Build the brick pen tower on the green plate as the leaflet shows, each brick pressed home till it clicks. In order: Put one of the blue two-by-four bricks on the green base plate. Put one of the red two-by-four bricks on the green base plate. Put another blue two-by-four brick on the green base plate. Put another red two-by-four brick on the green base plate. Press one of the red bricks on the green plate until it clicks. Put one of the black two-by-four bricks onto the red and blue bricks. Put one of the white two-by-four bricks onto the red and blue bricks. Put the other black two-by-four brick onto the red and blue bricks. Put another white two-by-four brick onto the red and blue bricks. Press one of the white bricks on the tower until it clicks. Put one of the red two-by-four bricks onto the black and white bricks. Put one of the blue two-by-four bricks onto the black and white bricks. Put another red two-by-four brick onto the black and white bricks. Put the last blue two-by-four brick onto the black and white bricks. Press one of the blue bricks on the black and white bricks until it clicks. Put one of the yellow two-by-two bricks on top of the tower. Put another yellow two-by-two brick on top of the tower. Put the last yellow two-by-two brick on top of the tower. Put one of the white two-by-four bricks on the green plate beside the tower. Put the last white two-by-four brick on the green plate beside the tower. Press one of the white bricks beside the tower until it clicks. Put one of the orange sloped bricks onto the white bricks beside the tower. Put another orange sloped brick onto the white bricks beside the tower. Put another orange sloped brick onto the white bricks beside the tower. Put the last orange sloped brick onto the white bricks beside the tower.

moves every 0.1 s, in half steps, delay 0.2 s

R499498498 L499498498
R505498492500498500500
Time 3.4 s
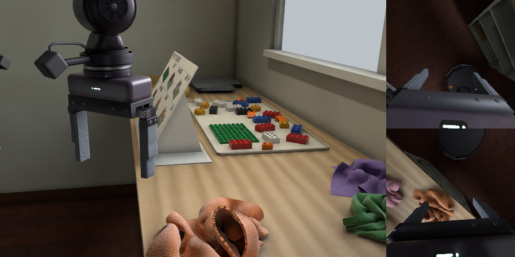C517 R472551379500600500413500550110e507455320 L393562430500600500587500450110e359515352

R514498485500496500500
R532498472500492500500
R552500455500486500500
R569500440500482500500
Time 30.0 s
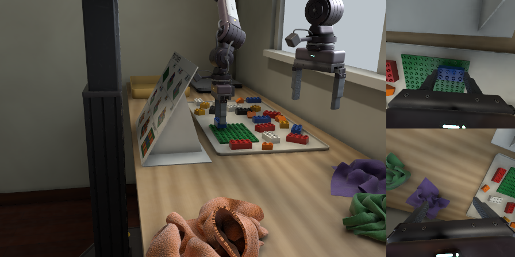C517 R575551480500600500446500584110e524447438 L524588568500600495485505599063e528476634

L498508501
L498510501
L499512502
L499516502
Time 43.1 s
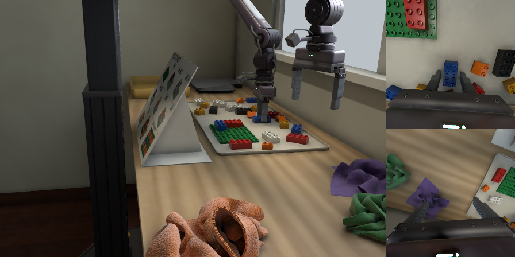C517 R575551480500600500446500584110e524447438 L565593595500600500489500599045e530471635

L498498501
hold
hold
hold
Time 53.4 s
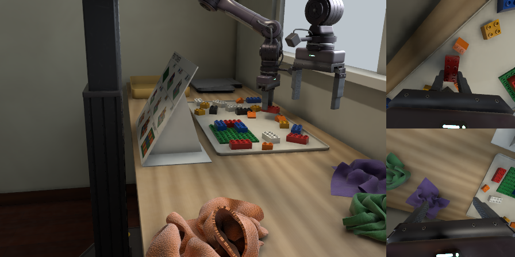C517 R575551480499600500446500584110e524447438 L572586610500600500436500423030e518481649

L454492442500574500500
L456496442500574500500
L457496445500574500500
L454498442499574502500
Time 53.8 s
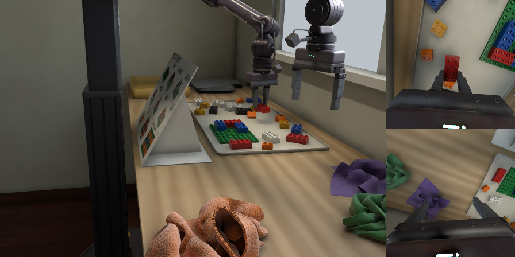C517 R575551480499600500446499584110e524447438 L562582597500600500405500470030e520479648

L456498442500574500500
L456498442500574500500
L454498442500574500500e523490461
L456500442500574500500e524488457
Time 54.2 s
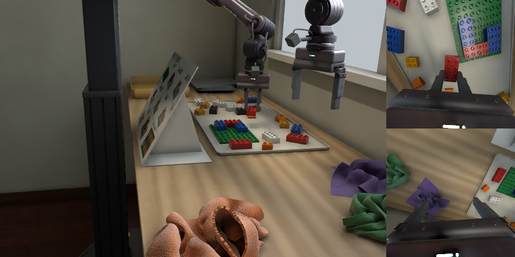C517 R575551480500600500446500584110e524447438 L553582584500600500404500527030e523478643

L456500442500576500500
L454502442499574502500
L457502445498570499500
L463504452498562499500
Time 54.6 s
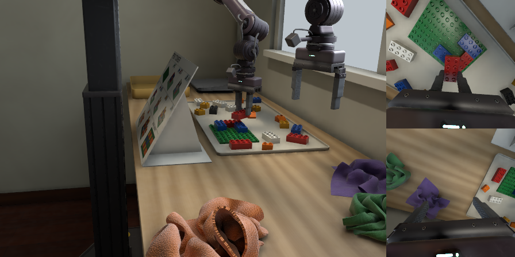C517 R575551480500600500446500584110e524447438 L543582571500600500435500576030e528476634

L471506463500550500500
L480508476500534500500
L487510486500520500500
L493506496
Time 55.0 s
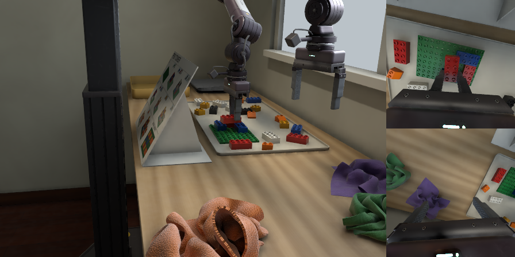C517 R575551480500600500446500584110e524447438 L535583560500600500477500597030e531476624

hold
L498498501498500499500
hold
hold
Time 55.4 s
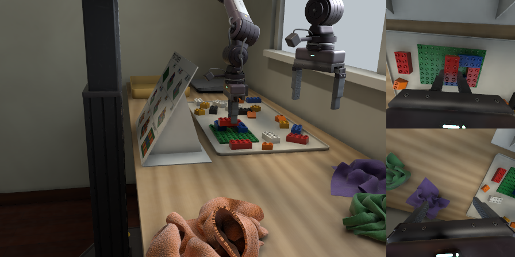C517 R575551480499600500446500584110e524447438 L534585558500600500486500599030e531476621

hold
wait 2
L498502499
L496506499
L496512499
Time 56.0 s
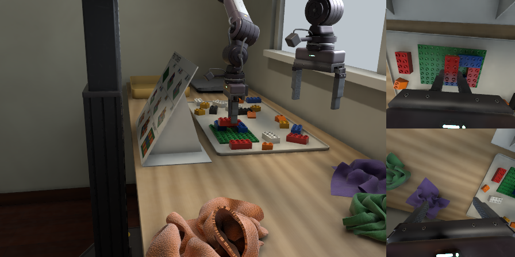C517 R575551480500600500446500584110e524447438 L534585558500600500486500599030e531476622

L498516501
L499516504
L499514504
L499512504
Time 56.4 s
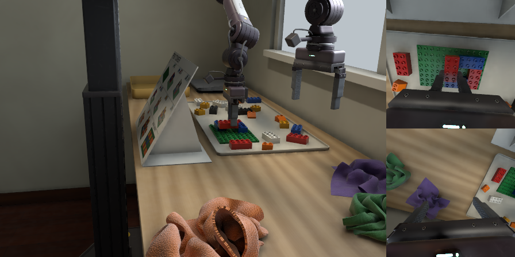C517 R575551480500600500446500584110e524447438 L533587557500600500486500599030e530478620

L497508503
L498506501
L499508502
L499510502
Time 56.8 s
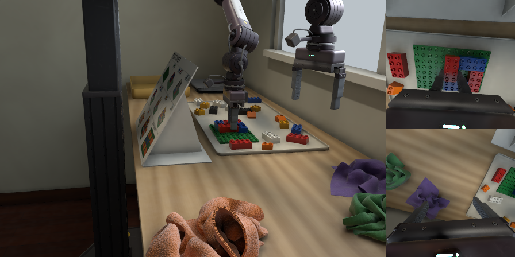C517 R575551480499600500446500584110e524447438 L533590558500600499486500599030e530479620

L499514502
L499518502501500498500
L499520502
hold
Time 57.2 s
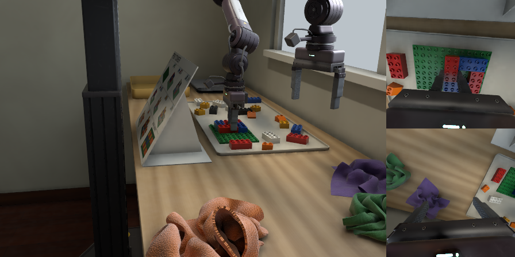C517 R575551480500600500446500584110e524447438 L533591558499600499486500599030e529479620

hold
hold
hold
hold
L498508501
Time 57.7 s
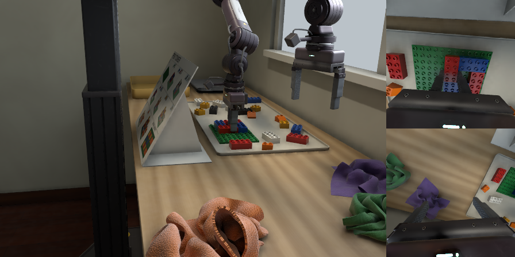C517 R575551480500600500446500584110e525447438 L533592558500600500486500599030e529480619

L498502501500500500510
L498500501
hold
hold
hold
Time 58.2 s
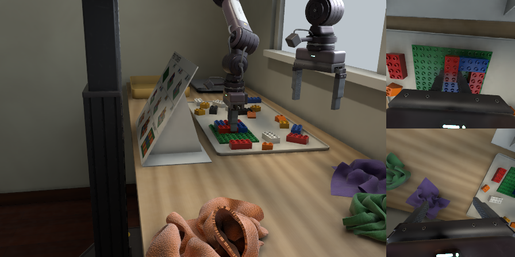C517 R575551480499600500446499584110e524447438 L533592558500600500486500599030e529480619

L498498501
hold
L499490502
L498482501e509486498
L498476501
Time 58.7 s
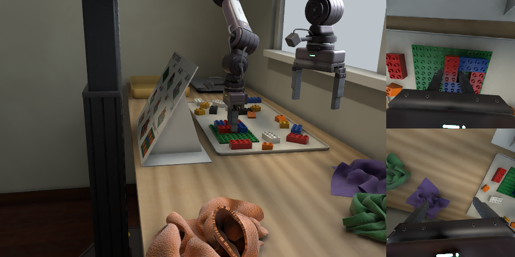C517 R575551480500600500446500584110e524447438 L534592558500600500486500599040e529480619

L496476501
L484486500
L474496497
L480500498
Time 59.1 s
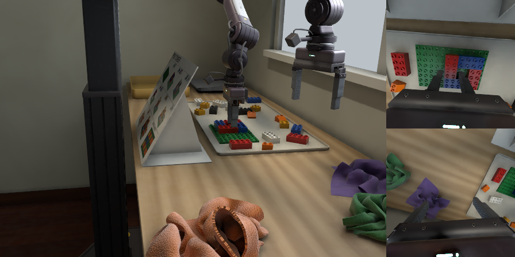C517 R575551480499600500446500584110e524447438 L533587558500600500486500599040e531477620

hold
hold
L498500501500500500474
hold
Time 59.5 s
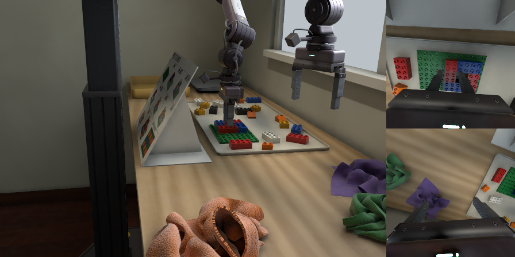C517 R575551480500600500446500584110e524447438 L530587557500600500486500599040e531477620

L498498501
hold
hold
hold
hold
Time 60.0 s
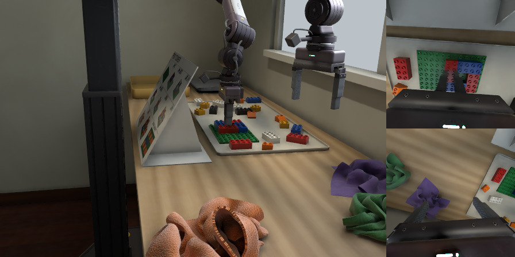C517 R575551480500600500446500584110e524447438 L530587557500600500486500599014e531477620

L498504501
L498510501
L498514501
L498516501
L499520502
